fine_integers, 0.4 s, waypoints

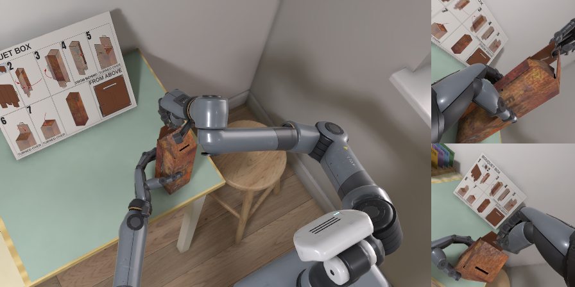R 585 3 318, 4 0 -100, 99 16 4, 0, tips 17 38 123, 24 53 124, 6 53 124, -13 52 121. L 549 24 153, 17 -99 -1, -99 -17 -2, 74, tips 17 2 125, 27 -88 126, 6 -87 125, -16 -87 121. Base. Camera 35 371 1482, 33 -33 -88, -50 -85 13
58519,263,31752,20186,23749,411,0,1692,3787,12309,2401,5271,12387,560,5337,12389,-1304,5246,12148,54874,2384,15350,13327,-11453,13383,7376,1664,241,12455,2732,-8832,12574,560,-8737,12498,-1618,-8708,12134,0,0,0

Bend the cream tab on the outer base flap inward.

58519,261,33003,20194,23792,372,262,1687,3645,12328,2401,5428,12395,560,5595,12408,-1304,5392,12152,54897,2380,15241,13361,-11426,13366,5856,1623,-843,12619,2833,-8533,12532,560,-8009,12460,-1617,-8390,12128,0,0,-3
